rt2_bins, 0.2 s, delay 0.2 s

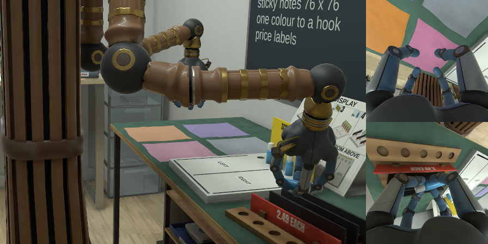R 431 -493 141, 9 36 -93, 45 82 36, 26, tips 0 -19 177, 23 -1 177, -2 27 177, -23 1 177. L 470 330 178, 0 0 -100, 97 -26 0, 60, tips 0 40 179, 40 0 179, 0 -40 179, -40 0 179. Base. Camera -239 -1459 548, 35 91 -23, 94 -35 4

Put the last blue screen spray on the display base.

0 132 146 128 119 117 138 240 128 128 128 128 128 128 128 128 128 128 127 128 128 128 128 128 128 128 176 128 128 128 128 128 128 128 128 128 128 128 128 128 128 128
